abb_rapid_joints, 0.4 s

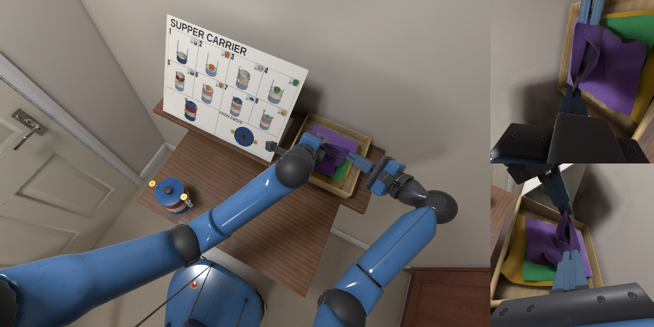R joints 17 36 75 63 -91 63, 700 -201 418, 41 81 -42, 72 0 69, 2. L joints -32 32 89 -22 -72 -63, 695 -80 422, 80 -9 -59, -59 -1 -80, 2. Torso joints 841. Base. Camera 293 -51 1037, 36 17 -92, 47 -88 2
T_ROB_R: MoveAbsJ [17.4,35.9,75.2,63.2,-90.6,63.0], vmax, fine, tool0;
T_ROB_R: g_MoveTo 2.1;
T_ROB_L: MoveAbsJ [-32.3,32.5,89.3,-21.8,-72.3,-62.8], vmax, fine, tool0;
T_ROB_L: g_MoveTo 2.3;
Set_torso [841.0];
Set_base [0.0,0.0,0.0];

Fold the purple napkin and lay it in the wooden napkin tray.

T_ROB_R: MoveAbsJ [17.5,34.5,77.9,61.7,-93.4,67.7], vmax, fine, tool0;
T_ROB_R: g_MoveTo 3.0;
T_ROB_L: MoveAbsJ [-32.4,31.3,91.6,-19.8,-75.4,-63.7], vmax, fine, tool0;
T_ROB_L: g_MoveTo 3.2;
Set_base [0.1,0.0,0.0];
